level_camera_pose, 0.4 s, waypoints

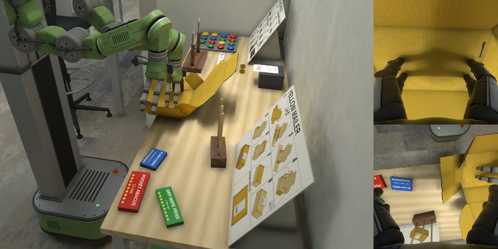R -88 570 969, -1 100 4, 26 -4 97, 126, tips 18 -101 127, 18 102 129, -18 102 129, -18 -102 129. L -40 718 1224, 1 100 0, 18 0 98, 125, tips 18 70 146, 18 -71 147, -18 -71 146, -18 71 147. Base. Camera 1583, 1 58 82, 100 -2 0
R478643492499600504526496597126t500500500i500500500m500500500r500500500 L490679556501600500518500598125t500500500i500500500m500500500r500500500 B500500500

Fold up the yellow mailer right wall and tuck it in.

R480643490497597522560484578126i500501500 L489684557500600500517500599110t500490504i500511503r500497501
